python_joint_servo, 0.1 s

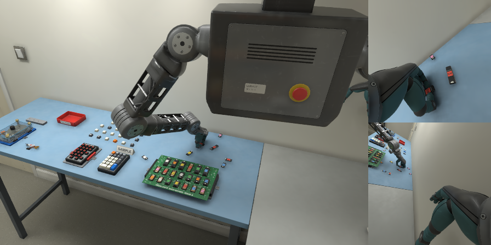R joints -5 127 -36 128 3 17 76, 353 -382 308, 1 0 -100, 64 77 0, 96, tips 15 -12 123, 21 106 124, 4 106 125, -13 107 122. L joints -15 38 -28 102 7 -35 28, 376 237 -4, 1 0 -100, -97 25 -1, 6, tips 17 -31 106, 18 -60 108, 7 -44 74, -10 -41 66. Torso joints 577. Base. Camera -721 81 803, 83 19 -52, 23 -97 1
right.servo_j([-0.092, 2.224, -0.634, 2.237, 0.052, 0.302, 1.332])
right.gripper.move(0.096)
right.move_thumb(0.015, -0.012, 0.123)
right.move_index(0.021, 0.106, 0.124)
right.move_middle(0.004, 0.106, 0.125)
right.move_ring(-0.013, 0.107, 0.122)
left.servo_j([-0.263, 0.660, -0.495, 1.778, 0.127, -0.613, 0.495])
left.gripper.move(0.006)
left.move_thumb(0.017, -0.031, 0.106)
left.move_index(0.018, -0.060, 0.108)
left.move_middle(0.007, -0.044, 0.074)
left.move_ring(-0.010, -0.041, 0.066)
torso.move(0.577)
base.move(0.000, 0.000, 0.000)

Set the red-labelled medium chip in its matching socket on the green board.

left.servo_j([-0.266, 0.665, -0.493, 1.791, 0.129, -0.623, 0.496])
left.gripper.move(0.002)
left.move_thumb(0.017, -0.034, 0.105)
left.move_index(0.018, -0.057, 0.107)
left.move_middle(0.007, -0.044, 0.071)
left.move_ring(-0.010, -0.041, 0.063)
